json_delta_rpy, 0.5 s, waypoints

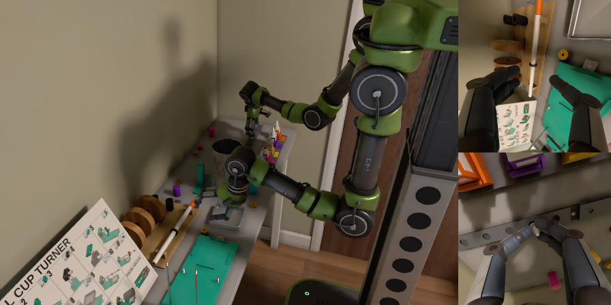R 530 -481 845, 1 10 -99, 15 98 10, 4, tips 0 -11 145, 12 9 146, -12 10 146. L 507 201 929, 71 0 -71, -71 0 -71, 47, tips 0 33 145, 12 -31 147, -12 -31 147. Base. Camera 157 1104 1751, 25 -81 -53, -95 -30 2

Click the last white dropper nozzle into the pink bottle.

{"right": {"position": {"x": -71.5, "y": 116.9, "z": 73.0}, "rotation": {"roll": 0.2, "pitch": 0.0, "yaw": 21.1}, "grip": 0.00, "thumb": {"thumb_x": 0.0, "thumb_y": 2.7, "thumb_z": -1.0}, "index": {"index_x": 0.0, "index_y": -2.6, "index_z": -1.4}, "middle": {"middle_x": 0.0, "middle_y": -2.4, "middle_z": -0.9}}, "left": {"position": {"x": -0.5, "y": 0.5, "z": 0.1}, "rotation": {"roll": -0.1, "pitch": 0.0, "yaw": 0.0}, "grip": 0.38, "thumb": {"thumb_x": 0.0, "thumb_y": 0.3, "thumb_z": 0.0}, "index": {"index_x": 0.0, "index_y": -0.6, "index_z": -0.4}, "middle": {"middle_x": 0.0, "middle_y": -0.6, "middle_z": -0.4}}}
